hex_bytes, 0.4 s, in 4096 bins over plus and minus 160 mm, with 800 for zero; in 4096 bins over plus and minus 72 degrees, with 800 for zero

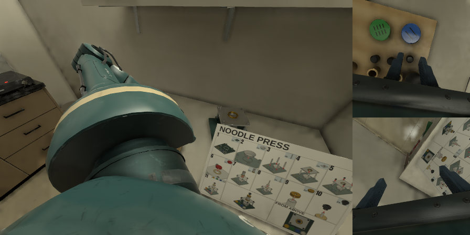R 382 226 -16, 0 100 0, -40 0 92, 110. L 5 532 466, 15 94 31, 91 -1 -41, 33. Base. Head 66 42. Camera 588, 0 66 75, 100 0 0

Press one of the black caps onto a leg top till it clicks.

80080080080080080000078D7F6949800800800B45800800800800800
